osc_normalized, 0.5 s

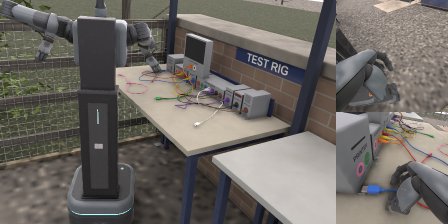R 612 -373 840, 15 -43 -89, -97 -22 -6, 10, tips 17 28 107, 26 65 109, 6 44 75, -13 40 67. L 280 440 988, 5 47 -88, 97 19 16, 18, tips 17 -22 108, 26 -70 109, 6 -44 75, -13 -40 67. Base. Camera -1748 -220 1568, 91 -10 -41, -7 -99 7

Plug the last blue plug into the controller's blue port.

[-0.007, 0.003, -0.022, 0.000, 0.000, 0.000, 0.97, 0.001, 0.009, 0.000, -0.004, -0.045, -0.005, 0.000, 0.000, 0.000, 0.000, 0.000, 0.000, 0.000, 0.000, 0.000, 0.000, 0.000, 0.000, 0.62, 0.000, 0.000, 0.000, 0.000, 0.000, 0.000, 0.000, 0.000, 0.000, 0.000, 0.000, 0.000, 0.000, 0.000, 0.000]
